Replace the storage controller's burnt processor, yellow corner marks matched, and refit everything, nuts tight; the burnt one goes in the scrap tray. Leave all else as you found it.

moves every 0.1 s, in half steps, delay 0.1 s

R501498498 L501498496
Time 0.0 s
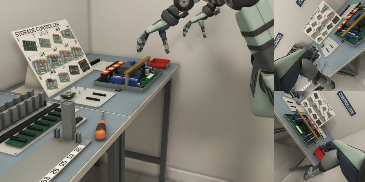C521 R577566626500600500403500525081t513490603i518589604m503590605r489590602e610502563 L521561517500600500597500476081t513510603i518411604m503411605r489410602e573507451

R501494498 L501496496
R503486497e498490499 L501488498e499490502
R503476497e498476499 L503476499e497476501
R503464497e497464501 L503464497e497464501
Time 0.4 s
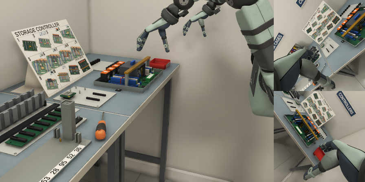C521 R577564626500600500403500525081t513490603i518589604m503590605r489590602e610501563 L521559517500600500597500476081t513510603i518411604m503411605r489410602e573506451

R501454496e500460500 L503456497e499460502
R501446498e503458499 L501448498e503458503
R501448498e502458501 L501448498e501458503
R503456497e499458502 L503456497e497460501
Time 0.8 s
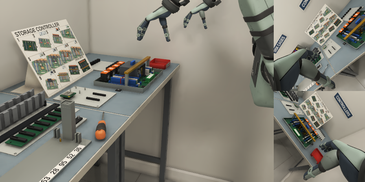C521 R577553626500600500403500525081t513490603i518589604m503590605r489590602e611493562 L521548517500600500597500476081t513510603i518411604m503411605r489410602e574497451

R503460497e497460501 L503460497e497460501
R501458498e497460501 L501458498e499460502
R501456498e498460499 L501458498e499460502
R501460496e497460501 L503460497e497462501
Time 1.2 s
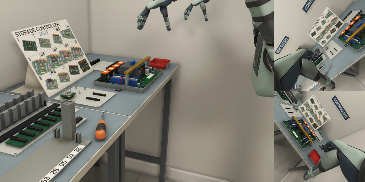C521 R577544626500600500403500525081t513490603i518589604m503590605r489590602e611483562 L521539517500600500597500476081t513510603i518411604m503411605r489410602e574488451

R503458497e497460501 L503460497e498460499
R503458497e497460501 L501458496e497460501
R501458498e497460501 L501458496e497460501
R501456498e499458502 L501456498e499458502
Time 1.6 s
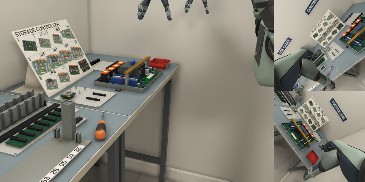C521 R577535626500600500403500525081t513490603i518589604m503590605r489590602e611474562 L521530517500600500597500476081t513510603i518411604m503411605r489410602e574479451

R501456496e498460499 L501458498e499460502
R503458497e498460499 L503460497e497462501
R503460497e497460501 L503460497e497462501
R501460496e497460501 L501460496e497460501
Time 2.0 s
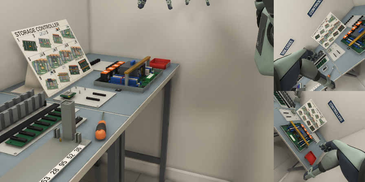C521 R577526626500600500403500525081t513490603i518589604m503590605r489590602e611465562 L521521517500600500597500476081t513510603i518411604m503411605r489410602e574470451

R501464498e495460502 L501464496e496460500
R501474498e492466504 L503474497e494466500
R501484496e495480502 L503486499e494482500
R501494496
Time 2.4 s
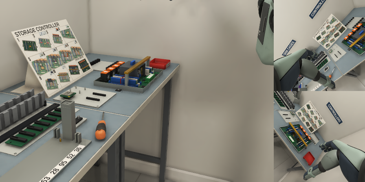C521 R577520626500600500403500525081t513490603i518589604m503590605r489590602e610457563 L521515517500600500597500476081t513510603i518411604m503411605r489410602e573461451

hold
hold
hold
R503496497
hold
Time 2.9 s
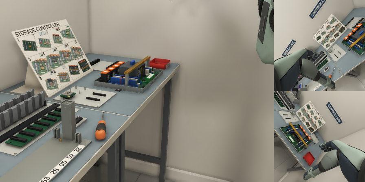C521 R577520626500600500403500525081t513490603i518589604m503590605r489590602e610456563 L521515517500600500597500476081t513510603i518411604m503411605r489410602e573461451

L501498496i501500500r500507501
Lm501500500r500532497
Li502500500m502500500r501553476
Lr502548460
Lr502526457
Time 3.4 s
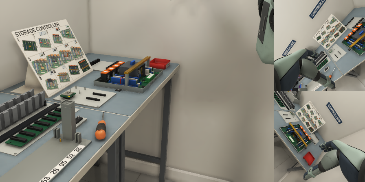C521 R577520626500600500403500525081t513490603i518589604m503590605r489590602e610456563 L521515517500600499597500476081t513510603i519411604m504411605r490441599e573461451

Lr501506474
hold
Lr500500496
Lr500500498
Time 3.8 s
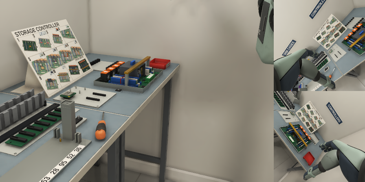C521 R577520626500600500403500525081t513490603i518589604m503590605r489590602e610456563 L521515517500600500597500476081t513511603i520411604m505411605r492466557e573461451

Ri501500500r500493501
Rm501500500r500468497
Ri502500500m502500500r501447476
Rr502453458
Rr502474460
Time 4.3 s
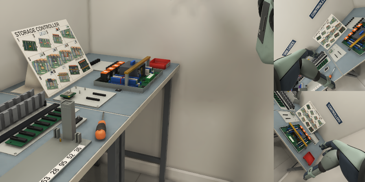C521 R577520626500600500403500525081t513490603i519589604m504590605r490559599e610456563 L521515517500600500597500476081t513511603i520411604m505411605r492466555e573461451

Rr501493476
hold
Rr500500495
R496502492t500503501i500494501m500497500 L502506494t500497501i500506501m500503500
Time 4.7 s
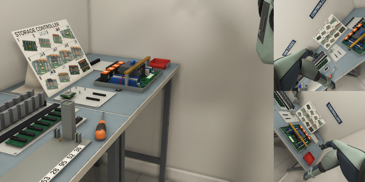C521 R577520626500600500403500525081t513489603i520589604m505590605r492533559e610456563 L521515517500600500597500476081t513511603i520411604m505411605r492466555e573461451

R489512485500498500500t500507501i500490501m500493500r500501497 L505518493500498500500t500493501i500510501m500507500
R475526469500494500500t500510501i500488501m500490500 L507538488500494500500t500490501i500512501m500510500
R459542455500492500500t500511501i500489500m500489500 L507560481502490501500t500489500i500511500m500511500
R448552444502492501500t500511500i500489500m500489500 L509576476502488501500t500489500i500511500m500511500
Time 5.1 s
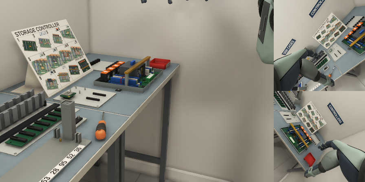C521 R574523623500600500403500523073t513496605i520579605m505584605r492534556e607457561 L522519516500600499598500478073t513504605i520421605m505417605r492466555e572462450

R443558440500490500500t500511500i500489500m500489500 L510586474501486498500t500489500i500511500m500511500
R442560438500488500500t500511500i500489500m500488500 L512592474501486498500t500489500i500511500m500512500
R441562440499490502500t500511500i500495500m500488500e465522474 L513592477500486500500t500488500i500505500m500512500
R443562440499490502500t500509500i500495500m500495500e469522475 L513590477500486500500t500496500i500505500m500505500
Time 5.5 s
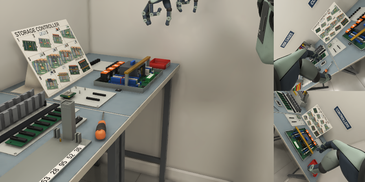C521 R562536610500600500401500515047t513508605i520566606m505570605r492534555e598462554 L524538511500600500599500488047t513492605i520434606m505430605r492466555e566466450

R444562438500490500500t500503500m500495500e472522479 L514592475500486500500t500497500m500504500
R442562438500490500500t500503500m500498500e483514489 L514592475500486500500t500501500i500501500m500501500
R440562437499488502500t500506499i500496499m500495499e491506501 L514594475500486500500t500491499i500505499m500505499r500500499
R441560440499488502500t500501500i500500499m500499500e491506512 L512588479500486500500t500499500i500501500m500501500r500500501
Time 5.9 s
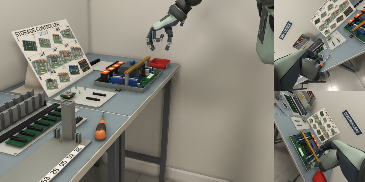C521 R549550597501600500400501508034t513516605i520562606m505562605r492534555e593465550 L526558506500600500600500499036t513486605i520438606m505437605r492466555e559472455

R443562442500490500500i500501500e487510517 L511582481500486500500t500498500i500501500m500501500r500500501
R443562442500490500500t500498500e483514522 L509566482500490500500i500498500r500500501
R441562440499490502500e473524520 L507544486500494500500m500499500
R444560438501490503500e468530518 L505524491500496500500
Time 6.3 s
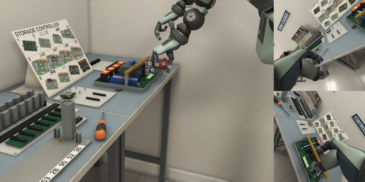C521 R535565584501600500400501499032t513517605i520562605m505561605r492534555e590467553 L528576502500600500600500508031t513483604i520439605m505439605r492466556e553481462

R447556442502490501500e461538507 L504510495
R455546453500490500500e463538501
R470534467e475528510
R484518481e488514515
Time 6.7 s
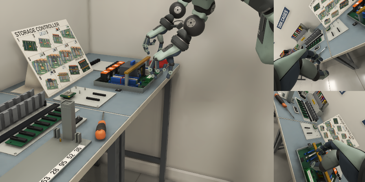C521 R524577572500600500400500491032t513517604i520562605m505561605r492534555e583474555 L528580501500600500600500510032t513483604i520439605m505438605r492466556e552483463

R496506492499498502500
hold
hold
hold
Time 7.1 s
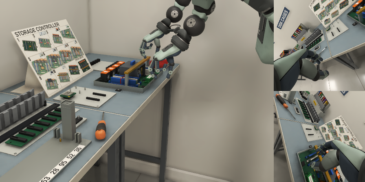C521 R521580570500600500401500490032t513517604i520562605m505561605r492534555e582476557 L528580501500600500600500510032t513483604i520439605m505438605r492466556e552483463

hold
hold
R503496499 L503498499
hold
L503498497
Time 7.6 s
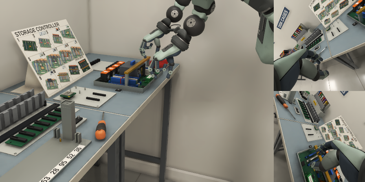C521 R521579570500600500401500490032t513517604i520562605m505561605r492534555e582476557 L528580501500600500600500510032t513483604i520439605m505438605r492466556e552483463

hold
R503498499
hold
B505500494
B514500483
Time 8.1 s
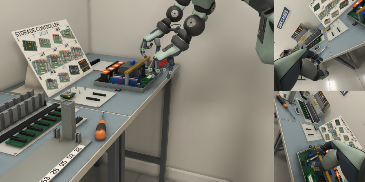C521 R521579570500600500401500490032t513517604i520562605m505561605r492534555e582476557 L528580501500600500600500510032t513483604i520439605m505438605r492466556e552483463

B524501470
B532501459
B539500450
B544499444
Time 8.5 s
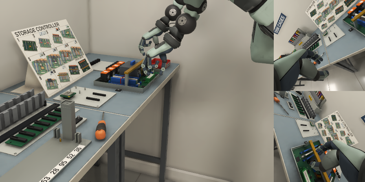C521 R519579581500600500400500498032t513517604i520562605m505561605r492534555e578476564 L520579512500600500600500501032t513483604i520439605m505438605r492466556e540483473

B547499440
B548499439
B547499440
B545500442
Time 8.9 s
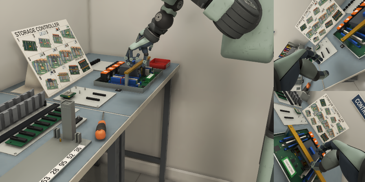C521 R516580608500600500401500516032t513517604i520562605m505561605r492534555e572476580 L505580540500600500599500484032t513483604i520439605m505438605r492466556e518483497

B540500448
B534500457
B526500467
B516500479
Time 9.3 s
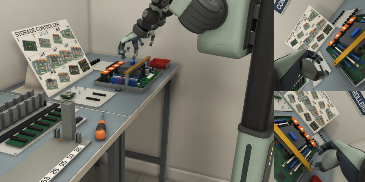C521 R518580632500600500405500532032t513517604i520562605m505561605r492534555e569475595 L496580567500600500595500468032t513483604i520439605m505438605r492466556e503483522

B507500490
hold
hold
hold
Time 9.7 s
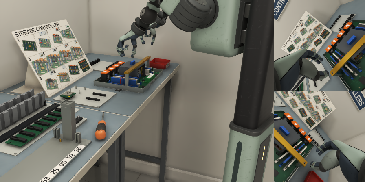C521 R520579638500600500406500535032t513517604i520562605m505561605r492534555e569475599 L496580573500600500593500464032t513483604i520438605m505438605r492466556e500483529

hold
hold
hold
hold
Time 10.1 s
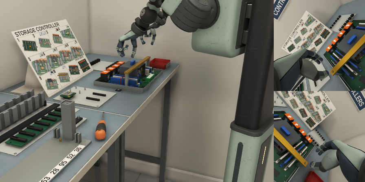C521 R520580638500600500406500535032t513517604i520562605m505561605r492534555e569476599 L495580573500600500593500464032t513483604i520438605m505438605r492466556e500483529

hold
hold
R501510498 L501510498
R501524498 L501522498
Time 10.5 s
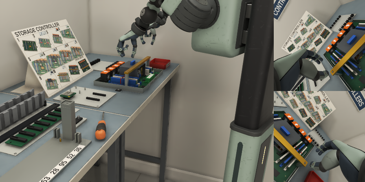C521 R520579638500600500406500535032t513517604i520562605m505561605r492534555e569475599 L496580573500600500593500464032t513483604i520438605m505438605r492466556e500483529

R501542498 L498540499
R501556496501500498500 L499554497
R501562496 L501560498502498501500
R501560496 L501558496
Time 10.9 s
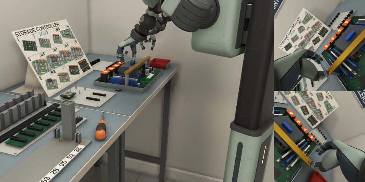C521 R520588637500600500406500535032t513517604i520562605m505561605r492534555e565481602 L495588573500600500593500464032t513483604i520438605m505438605r492466556e499488533

R501544496502500501500 L501544496
R501528496 L501528498
R501512496 L501512496
L503504497
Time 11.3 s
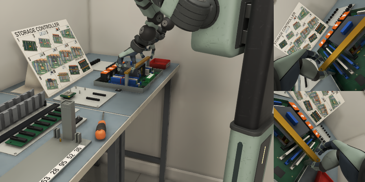C521 R520598637500600500406500535032t513517604i520562605m505561605r492534555e562488605 L495598573500600500594500465032t513483604i520438605m505438605r492466556e498496538

R503498499
hold
Rt500502500i500498500m500498500 Lt500498500i500501500m500501500
Rt500505500i500495500m500495500 L501498498t500495500i500504500m500505500
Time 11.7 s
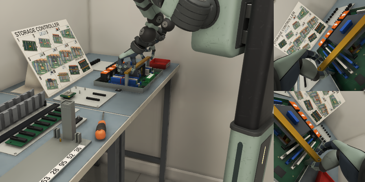C521 R520599637500600500406500535032t513517604i520562605m505561605r492534555e562489606 L495599573500600500594500465032t513483604i520438605m505438605r492466556e498497538

Ri500495500
Rt500505500i500495500m500495500 Lt500495500i500504500m500505500
Rt500504500i500495500m500495500 Lt500496500i500504500m500505500
R501498498t500504500i500495500m500495500 Lt500496500i500504500m500505500
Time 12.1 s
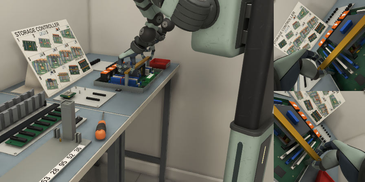C521 R520599637500600500406500535023t513522604i520557605m505556605r492534555e562489606 L495599573500600500594500465024t513479604i520442605m505443605r492466556e498497538

Rt500499500i500495500m500495500 Lt500501500i500504500m500505500
Ri500494500m500495500 Li500504500m500505500
Ri500495500m500497500 Li500504500m500505500
Ri500494500m500500499 Li500504500m500505500
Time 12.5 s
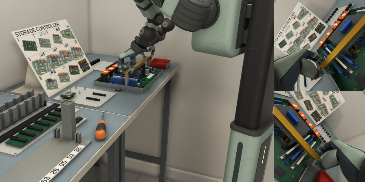C521 R520599637500600500406500535017t513522605i520551606m505551606r492534555e562489606 L495599573500600500594500465018t513479605i520447605m505448605r492466556e498497538

Rt501516496i499493498m500493497r500500499 Li500504500m500501500
Rt503531488i497487494m499486493r500500497 Li500505500m500499500
Rt505540479i496481490m499481490 Li500505500
Ri496481489m499482489 Lt500490498i499504499m500506498r500500499
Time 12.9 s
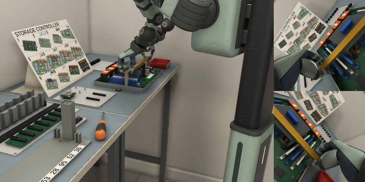C521 R520599637500600500406500535013t513524604i520549606m505549605r492534554e562489605 L495599573500600500594501465017t513480605i520451606m505450606r492466556e498497538

Rt506538479i497479490m500480489r500500498 Lt502475491i498511495m499513494r500500497
Rr500500498 Lt504462482i496517490m499519489
Rt505538479i495480490r500500498 Lt505461479i496519489m498519488
R501496498 L503496499i495519490m499520488r500500498
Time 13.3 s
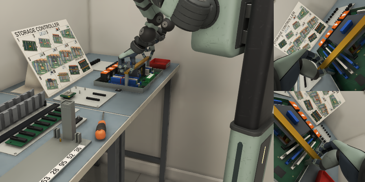C521 R520599637500600500406500535012t513525604i520549605m504549605r492534551e562489605 L495599573500600500594500465012t513477604i521452605m505452605r492466554e498497538

R501494498r500500498 L503492499t505461479m499519489r500500498
R501492498 L503490499r500500498
R501488498 L501490498i497520490r500500498
R503488499r500501498 L501488498
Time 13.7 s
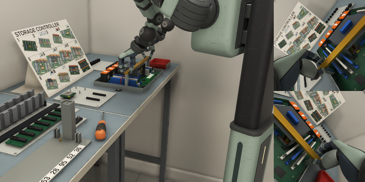C521 R520599637500600500406500535012t512525604i519549605m504549605r492534549e562489605 L495598573500600500594500465012t512476604i518452605m505452605r492466552e498496538

R503492499 L501492496t506462480m498520488r500500498
R501494498 L501494498
R501494498 L501494498r500499498
Rr500501499 L501494498
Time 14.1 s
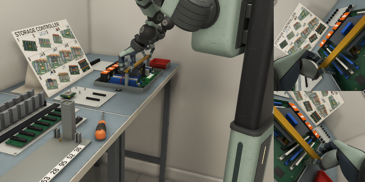C521 R520597637500600500406500535012t512525604i519549605m504549605r492535548e563487605 L495596573500600500594500465012t512476604i519452605m506452605r492466550e499495537

R503494499
hold
Li497519491r500499499
hold
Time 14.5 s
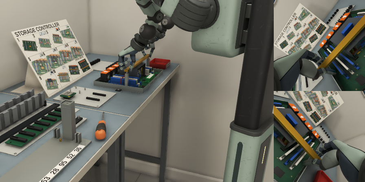C521 R520596637500600500406500535012t512525604i519549605m504549605r492536547e563487605 L495596573500600500594500465012t513476604i519452605m506452605r492465548e499494537

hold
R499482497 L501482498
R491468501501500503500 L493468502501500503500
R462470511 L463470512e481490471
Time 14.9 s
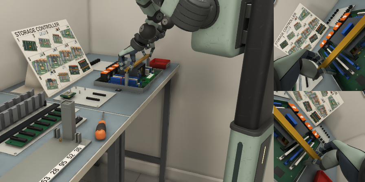C521 R520595637500600500406500535012t512525604i519549605m504549605r492536547e563486604 L495595573500600500594500465012t513476604i521452605m506452605r492464547e499493536

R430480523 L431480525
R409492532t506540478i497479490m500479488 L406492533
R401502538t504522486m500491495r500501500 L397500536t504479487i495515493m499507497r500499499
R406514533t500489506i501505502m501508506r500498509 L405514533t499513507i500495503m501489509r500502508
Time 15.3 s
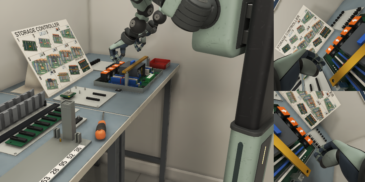C521 R506590642499600501406499535000t513541599i519543603m504537600r492536547e561489604 L481590578499600500594501465000t513457598i520458603m504467597r492464547e493492529

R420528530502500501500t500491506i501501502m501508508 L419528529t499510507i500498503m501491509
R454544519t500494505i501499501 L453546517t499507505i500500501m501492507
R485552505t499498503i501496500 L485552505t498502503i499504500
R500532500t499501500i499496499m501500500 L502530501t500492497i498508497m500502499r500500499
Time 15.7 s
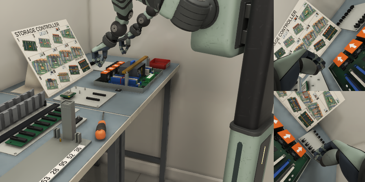C521 R489597648500600500406500535000t514537603i520546606m505539604r492534555e557504608 L464597584499600500594501465000t514462603i521455606m505462603r492466555e489500529

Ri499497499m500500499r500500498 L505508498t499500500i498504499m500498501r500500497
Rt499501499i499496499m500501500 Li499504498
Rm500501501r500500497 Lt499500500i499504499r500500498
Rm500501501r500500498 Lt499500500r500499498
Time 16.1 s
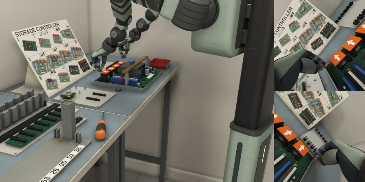C521 R488601648499600501406499535000t514538603i520545606m505539603r492534554e556507609 L464601584499600500594501465000t514461603i520456606m505462603r492466553e489503530

R503496499t499500500i499497499m500501501 L500494500t499501500i499503499m500497501r500499499
R503482499t498494501i500503500m500508501 L503482499t499508501i500497500m500490502r500500501
R508464496t498485501i500512500m501517501r500500502 L508464496t499517501i501487501m500481503r500501503
R524446488t498480501i501514499m501520501r500500503 L527446491t499522501i500481500m500477503r500501504
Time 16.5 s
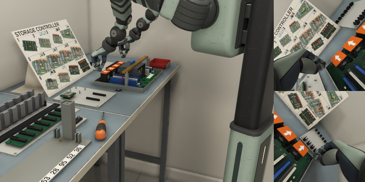C521 R488600648499600501406499535000t514537603i520545606m505540604r492534552e556506609 L464600584499600500594501465000t514462603i521457606m504462603r492466552e489502530

R545442476i500514500m500517501 L549444482i501483499m500483501r500500503
R568460466500498500500 L576462475i499488499
R583486461498498499500 L592486472498498499500t500503500i499496498m501497499
R584498463i499502500m500501500 L593498475i499499499
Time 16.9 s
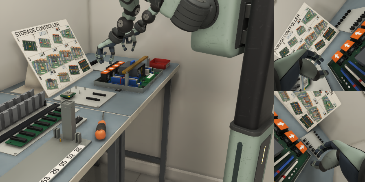C521 R498590644499600501406499534029t512519604i521560606m505561605r492534555e559492605 L474590581499600501594501465031t513482604i521440606m505439606r492466555e492493528

R574500468 L581500477
R554500475499498497500 L558500481
R535498481 L537500486
L517500494
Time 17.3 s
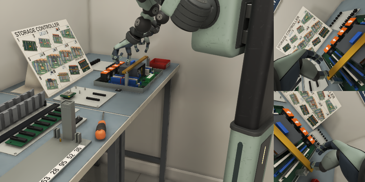C521 R514590638500600501406500534032t512517604i520562606m505562605r492534555e563484602 L491589576499600500594501466032t513483604i520439605m506438605r492466556e498490534

R503500497
R501500498
hold
R501500498 L501502496
